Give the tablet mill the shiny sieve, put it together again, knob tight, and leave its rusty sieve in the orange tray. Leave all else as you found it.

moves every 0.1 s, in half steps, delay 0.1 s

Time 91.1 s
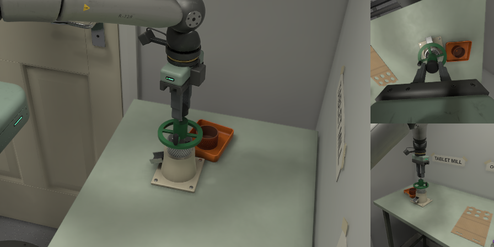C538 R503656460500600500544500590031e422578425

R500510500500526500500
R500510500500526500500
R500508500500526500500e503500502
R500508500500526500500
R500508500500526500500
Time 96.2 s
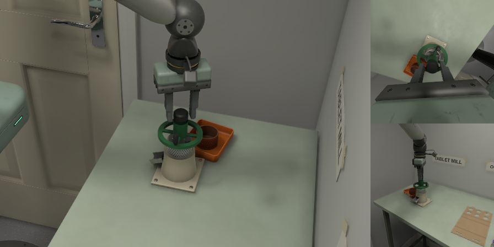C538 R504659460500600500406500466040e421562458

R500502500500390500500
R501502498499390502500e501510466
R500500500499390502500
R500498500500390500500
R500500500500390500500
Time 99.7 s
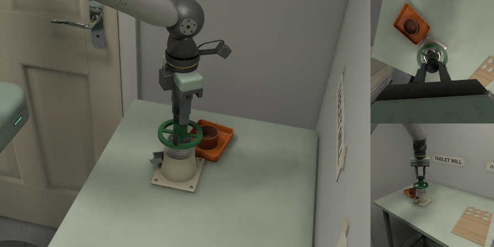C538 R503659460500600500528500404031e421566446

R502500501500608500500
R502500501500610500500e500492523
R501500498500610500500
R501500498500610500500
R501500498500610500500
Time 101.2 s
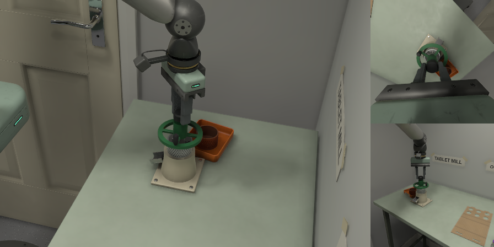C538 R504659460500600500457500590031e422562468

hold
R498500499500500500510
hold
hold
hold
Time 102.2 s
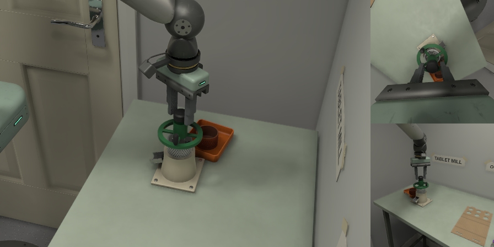C538 R503659460500600500423500564041e422562466

R500500500500390500500
R500500500500390500500
R500500500500390500500
R500500500500390500500
R500500500500390500500e499506469
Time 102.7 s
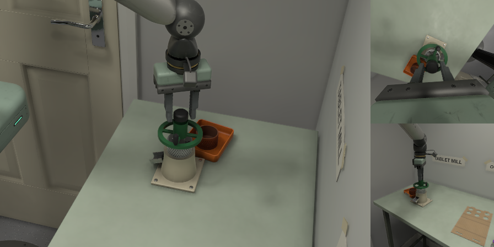C538 R503659460500600500406500466041e421562459

R500500500500392500500
R500500500500390500500
R499500502500390500500
R500500500500392500500e501510466
R500502500500392500500
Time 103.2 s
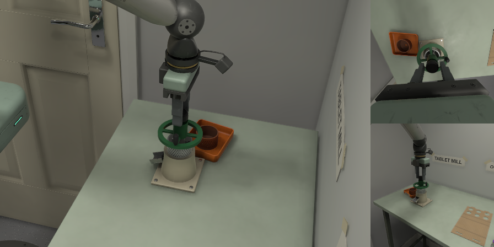C538 R503659460500600500483500402041e421564452

R500502500500390500500
R500500500500390500500
R500500500500390500500
R500500500500390500500e502518464
R500500500500390500500
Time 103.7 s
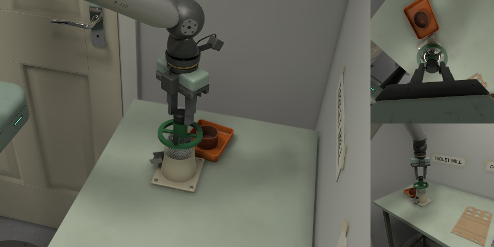C538 R503659460500600500577500436041e421567443

R501500498500392500500
R500500500500392500500
R499500502500390500500e505524464
R500500500500390500500
R500500500500398500500
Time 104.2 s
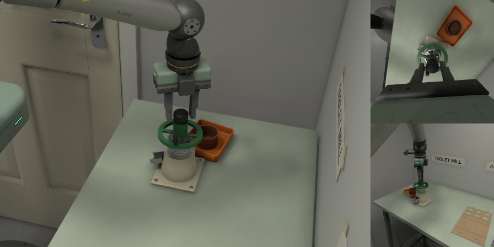C538 R503659460500600500594500534041e422573433

R500500500500438500500
R500500500500478500500
hold
hold
R500500500500502500460
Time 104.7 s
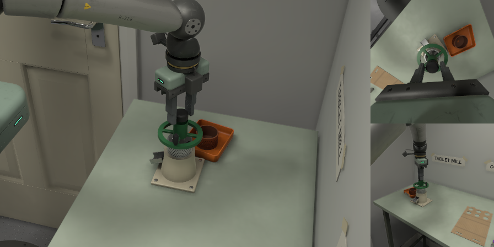C538 R503659460500600500574500567041e422576429

hold
hold
hold
R500500500500508500500
R500500500500546500500
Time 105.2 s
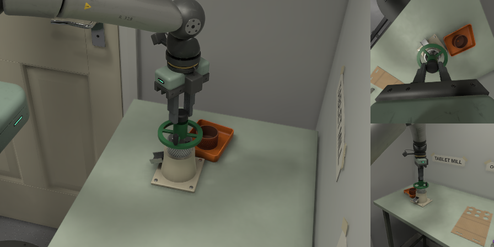C538 R503659460500600500575500566031e422576429

R500502500500588500500e496482523
R500502500500606500500
R500502500500608500500
R500502500500610500500
R500502500500610500500
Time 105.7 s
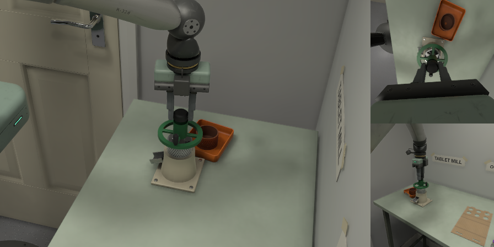C538 R503659460500600500599500487031e422571435

R500502500500610500500e498484531
R500502500500608500500
R500502500500610500500
R500502500500610500500
R500502500500610500500
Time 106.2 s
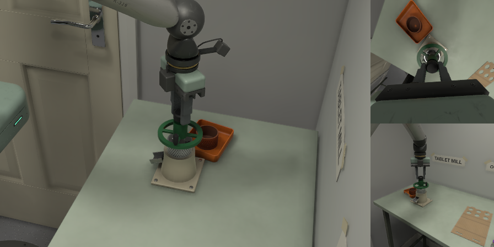C538 R503659460500600500538500407031e421566445

R500502500499610502500e501492526
R500502500499610502500
R500502500500610500500
R500502500500610500500
R500502500500608500500
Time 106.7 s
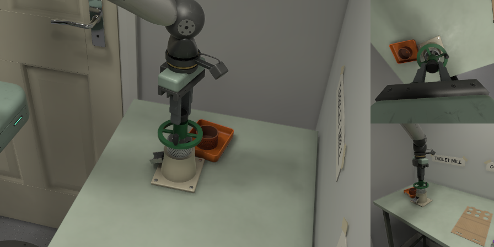C538 R503659460500600500439500421031e421563453

R500502500500610500500
R500502500500610500500e501498522
R500502500500610500500
R500502500500610500500
R500502500500610500500
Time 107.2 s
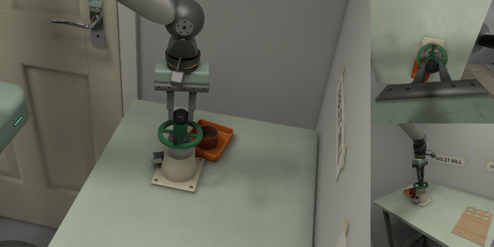C538 R503659460500600500401500513031e421562461

R500502500500610500500
R500502500500610500500
R500502500500602500500
R500502500500562500500
R500502500500522500500
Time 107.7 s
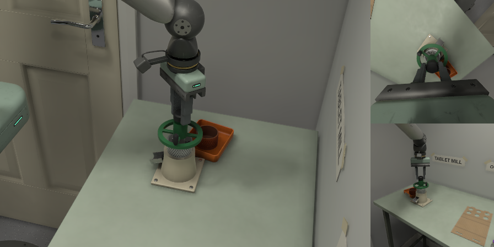C538 R503659460500600500455500589031e422562468

hold
hold
R500502500500498500510
R500502500500498500509
R500500500
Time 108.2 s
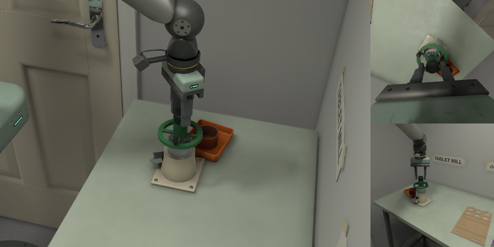C538 R503660460500600500459500591041e422562469

hold
R500500500500492500500e501500491
R500500500500454500500e499500481
R500500500500412500500
R500500500500394500500
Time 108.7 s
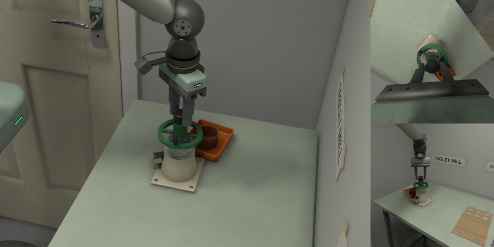C538 R503660460500600500438500578040e422562467

R500500500500392500500
R500500500500390500500
R500500500500390500500
R500500500500390500500
R500500500500390500500e500506468
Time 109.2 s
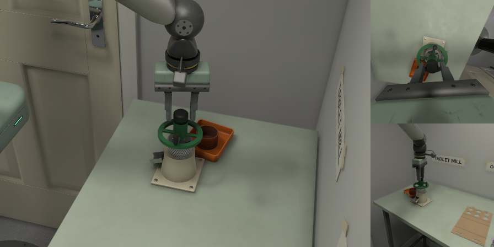C538 R503660460500600500401500486040e421562461

R500500500499390502500
R501500498499390502500
R500500500500390500500
R500500500500392500500
R500500500500392500500
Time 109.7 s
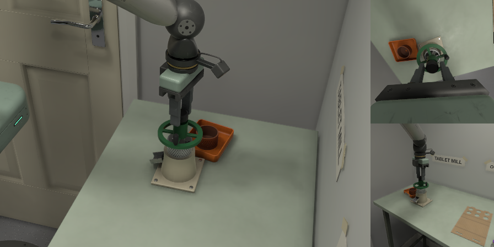C538 R503660460500600500463500407040e421564453

R502500501502390501500e500512463
R500500500500390500500
R500500500500390500500
R499500502500390500500
R500500500500392500500e503516463
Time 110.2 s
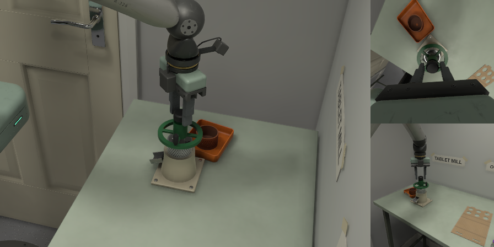C538 R504659461500600500562500421040e421566444

R498502499500392500500
R500502500500390500500
R500500500500390500500
R500500500500390500500
R500500500500390500500e503528463
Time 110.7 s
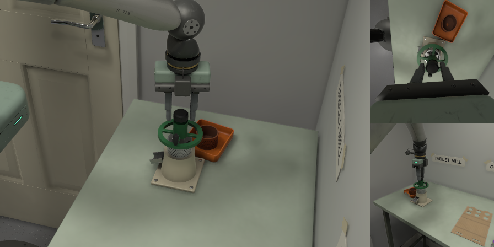C538 R503660460500600500599500513040e422571435

R500500500500398500500
R501500498500438500500
R500500500500478500500
hold
hold
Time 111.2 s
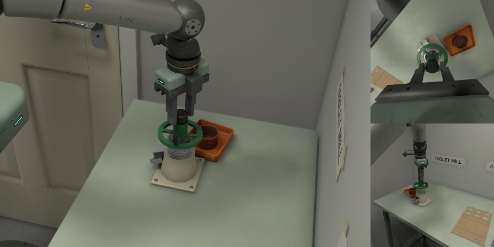C538 R503660460500600500574500567040e423576428

R500500500500502500460
hold
hold
hold
R500500500500508500500
R500500500500546500500
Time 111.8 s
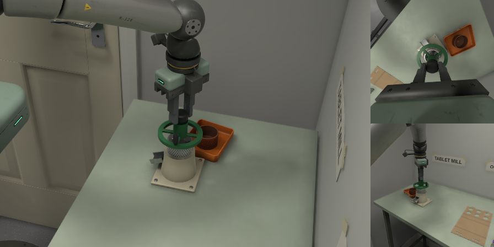C538 R503660460500600500574500567031e423576428

R500500500500588500500
R500500500500606500500e496476530
R500500500500610500500
R500500500500610500500
R500500500500610500500
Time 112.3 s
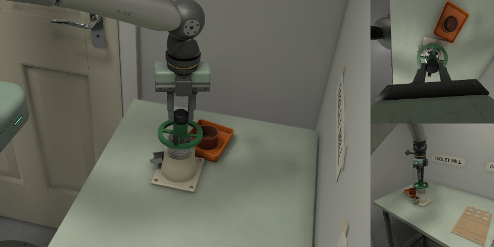C538 R503660460500600500600500497031e422571435

R500500500500610500500
R500500500500610500500e498486531
R500500500500610500500
R500500500500610500500
R500500500500610500500
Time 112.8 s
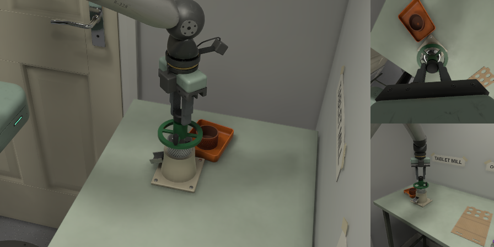C538 R503660460500600500547500412031e421566445

R500500500500608500500
R500500500499608502500e502494524
R500500500500610500500
R500500500500610500500
R500500500500610500500
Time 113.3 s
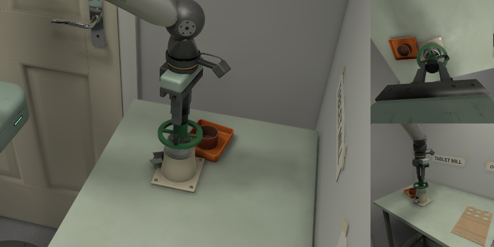C538 R503660460500600500448500415031e421564453

R500500500500610500500
R500500500500610500500
R500500500500610500500
R500500500500610500500e502498520
R500500500500610500500
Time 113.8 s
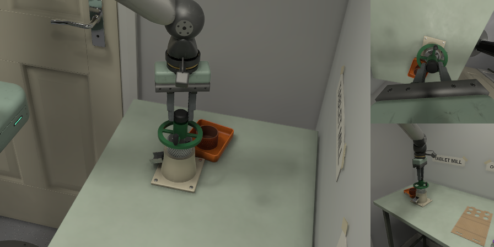C538 R503660460500600500400500502031e422562461

R500500500500610500500
R500500500500610500500
R500500500500602500500
R500500500500562500500
R500500500500522500500
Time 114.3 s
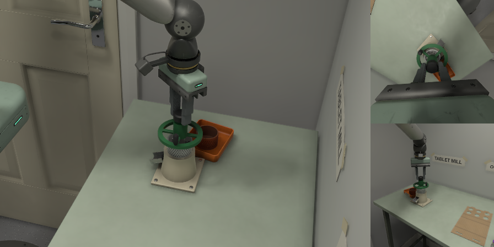C538 R504660460500600500450500587031e422562468

hold
hold
R500500500500498500510
R500500500500500500509
hold
hold
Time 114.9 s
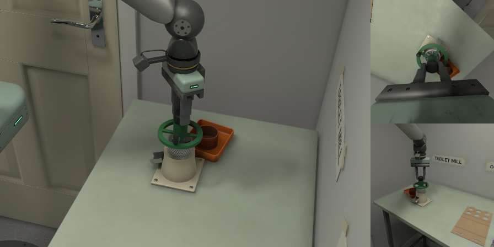C538 R504660460500600500459500591031e422562468

hold
hold
R500500500500492500500
R500500500500452500500
R500500500500412500500
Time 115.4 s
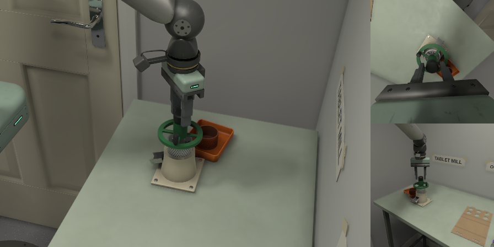C538 R504660460500600500453500588040e422562468

R499500497500394500500e499502469
R500500500500390500500
R500500500500390500500
R499500502500390500500
R500500500500390500500
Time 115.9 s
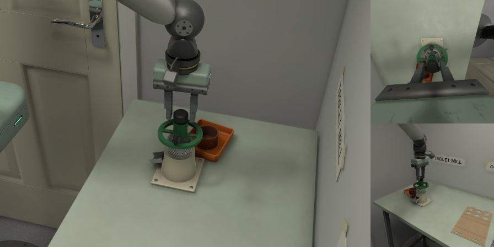C538 R503660460500600500400500507040e422562462

R500500500500392500500
R500502500499392502500e500508468
R500502500499390502500
R501500498500390500500
R500498500500390500500
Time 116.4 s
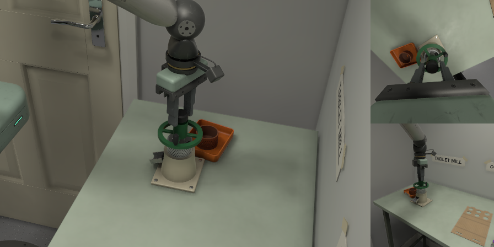C538 R504660460500600500444500417040e422564454

R500500500500390500500
R500502500502390501500
R500500500500390500500e502512464
R500500500500390500500
R500500500500392500500
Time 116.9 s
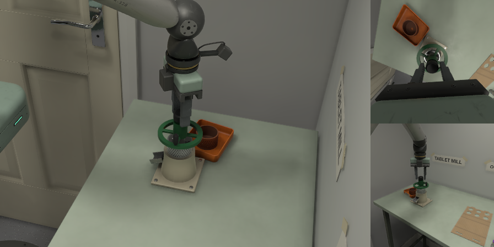C538 R504660460500600500544500410040e421566446

R500500500500392500500
R499500502500390500500
R500500500500390500500e503522463
R500500500500390500500
R500500500500390500500
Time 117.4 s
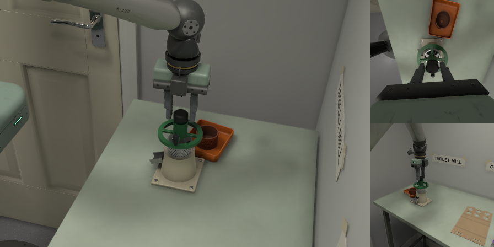C538 R503660460500600500600500493040e422570437

R500500500500390500500
R500502500500390500500e506528462
R500502500500392500500
R500500500500400500500
R500500500500436500500
